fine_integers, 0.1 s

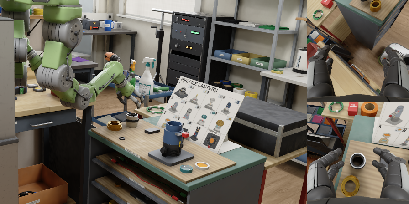R 606 0 143, 65 15 -75, 22 -98 0, 75, tips 18 -46 147, 18 46 147, -18 45 147, -18 -45 147. L 339 348 201, 52 -37 -77, -76 -62 -22, 126, tips 18 74 147, 18 -74 147, -18 -74 147, -18 74 147. Base. Camera -702 -1548 744, 66 70 -28, 74 -66 8
60557,-31,14285,-28460,-3086,-10850,7508,1813,-4552,14701,1842,4555,14700,-1842,4539,14703,-1842,-4515,14691,33945,34831,20061,25479,-13311,10219,12610,1842,7400,14657,1842,-7408,14653,-1842,-7408,14653,-1842,7407,14654,0,0,0

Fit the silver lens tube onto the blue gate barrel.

60669,-34,13505,-28476,-3094,-10836,7564,1815,-4575,14702,1842,4589,14700,-1842,4572,14703,-1842,-4547,14692,33978,34799,20052,25481,-13313,10218,12610,1842,7402,14656,1842,-7410,14652,-1842,-7410,14652,-1842,7410,14652,3,-10,2
